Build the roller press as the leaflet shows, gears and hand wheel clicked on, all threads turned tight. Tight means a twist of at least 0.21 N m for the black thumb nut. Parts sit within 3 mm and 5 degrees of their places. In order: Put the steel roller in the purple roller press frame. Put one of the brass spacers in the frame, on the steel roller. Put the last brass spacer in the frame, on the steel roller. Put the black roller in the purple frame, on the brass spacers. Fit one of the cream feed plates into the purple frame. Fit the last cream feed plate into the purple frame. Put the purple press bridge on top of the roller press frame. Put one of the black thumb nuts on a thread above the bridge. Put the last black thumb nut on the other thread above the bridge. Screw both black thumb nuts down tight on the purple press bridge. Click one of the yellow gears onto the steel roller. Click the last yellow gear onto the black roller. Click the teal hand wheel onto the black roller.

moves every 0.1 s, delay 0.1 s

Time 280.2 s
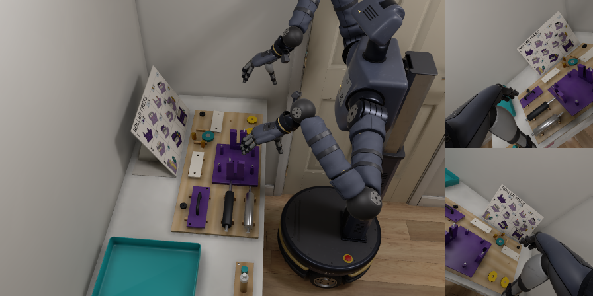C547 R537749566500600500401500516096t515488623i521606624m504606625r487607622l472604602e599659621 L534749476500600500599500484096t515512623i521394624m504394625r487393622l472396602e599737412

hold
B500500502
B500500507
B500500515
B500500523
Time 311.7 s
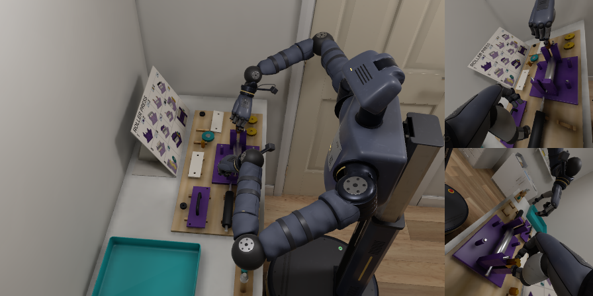C547 R517797551469595500490497401004t515533624i516558626m507545562r490542556l478541551e601733605 L510792481500600500564500423046t515484625i524422626m506423626r490460566l478461559e518748381

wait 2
R501508500
R500516500
R500520500
R500520500e494502499
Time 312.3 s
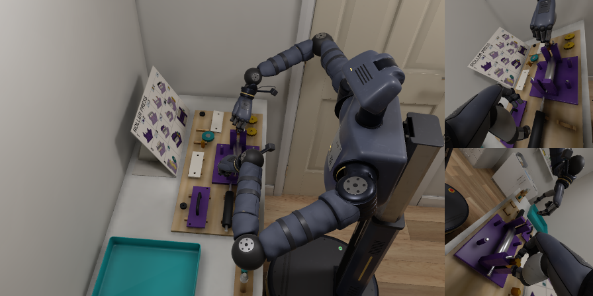C547 R517800551469595500490497401004t515533624i516558626m507545562r490542556l478541551e601734605 L510792481500600500564500423046t515484625i524422626m506423626r490460566l478461559e518748381

R500517500
R500513500t502510497i502489496r500501500
R501507500t501503499i501496499
Rt500499500i500501500r500499500
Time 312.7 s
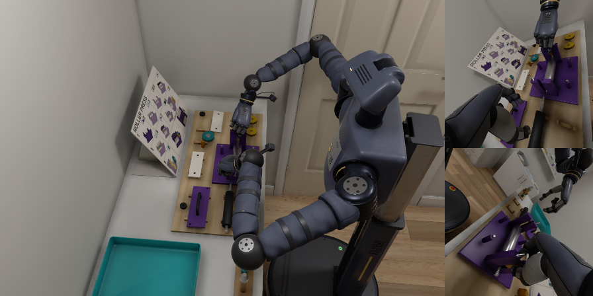C547 R517808551469595500490497401004t515533624i516558626m507545562r490542556l478541551e599735604 L510792481500600500564500424046t515484625i524422626m506423626r490460566l478461559e518748381

Rt500498500i500502500r500499500
Rt499497500i499503500
Rt500496500i499504500
Rt500496500i499507500m500499505r500500503l500499501
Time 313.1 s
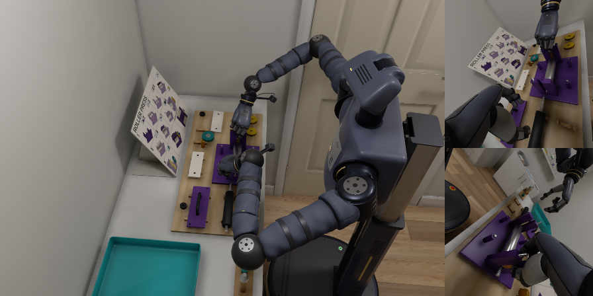C547 R517809551469595500490497401008t515530624i516560626m507545562r490542556l478541551e599735604 L510792481500600500564500423046t515484625i524422626m506423626r490460566l478461559e518748381

Rt500498500m500499504r500499504l501498505
Rm500499508r500499507l500499504
Rm500500505
Rm500501504r500500504l500500502
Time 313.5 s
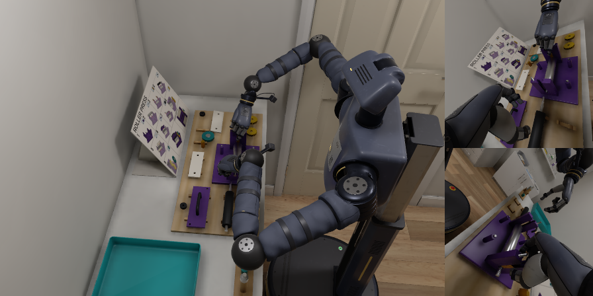C547 R517809551469595500490497401014t515527624i515567626m507544566r491541560l479540554e599735604 L510792481500600500564500423046t515484625i524422626m506423626r490460566l478461559e518748381

Rm500500502
Rm499500502r500500502
Rm499500502l500500502
Rm500500502
R500498500
R500489500l501499501
